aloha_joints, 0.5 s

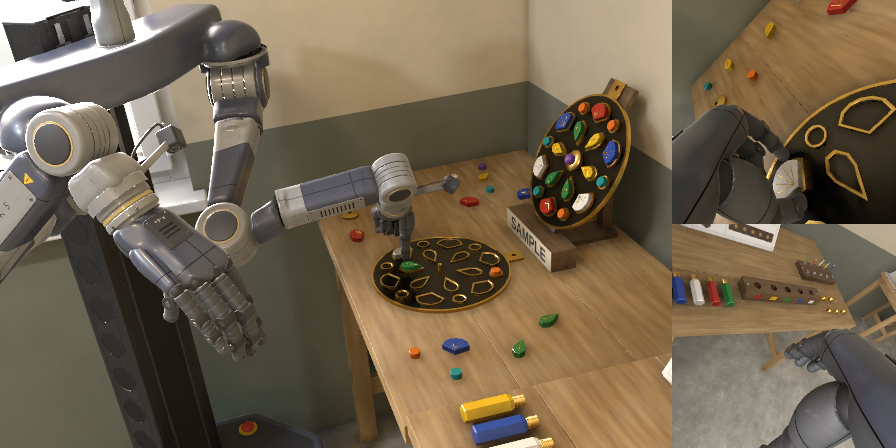R joints 69 85 -50 100 74 -97 22, 478 -350 313, 0 0 -100, 100 0 0, 96, tips 15 -12 123, 21 106 124, 4 106 125, -13 107 122, -28 104 102. L joints -60 52 90 101 -89 -92 82, 352 299 21, 0 0 -100, 56 -83 0, 21, tips 15 -23 124, 16 -73 125, 7 -45 63, -10 -42 56, -22 -41 51. Torso joints 527. Base. Camera 969 -790 752, -51 72 -47, 84 52 -12
[-1.040, 0.901, 1.574, 1.765, -1.554, -1.608, 1.424, 0.22, 0.015, -0.023, 0.124, 0.016, -0.073, 0.125, 0.007, -0.045, 0.063, -0.010, -0.042, 0.056, -0.022, -0.041, 0.051, 1.203, 1.482, -0.867, 1.737, 1.296, -1.691, 0.385, 1.00, 0.015, -0.012, 0.123, 0.021, 0.106, 0.124, 0.004, 0.106, 0.125, -0.013, 0.107, 0.122, -0.028, 0.104, 0.102, 0.527, 0.000, 0.000, 0.000]

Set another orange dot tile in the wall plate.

[-1.011, 0.922, 1.528, 1.835, -1.585, -1.631, 1.331, 0.17, 0.015, -0.025, 0.124, 0.015, -0.069, 0.125, 0.006, -0.044, 0.074, -0.010, -0.040, 0.066, -0.021, -0.039, 0.059, 1.203, 1.482, -0.867, 1.738, 1.297, -1.691, 0.386, 1.00, 0.015, -0.012, 0.123, 0.021, 0.106, 0.124, 0.004, 0.106, 0.125, -0.013, 0.107, 0.122, -0.028, 0.104, 0.102, 0.527, 0.000, 0.000, -0.001]
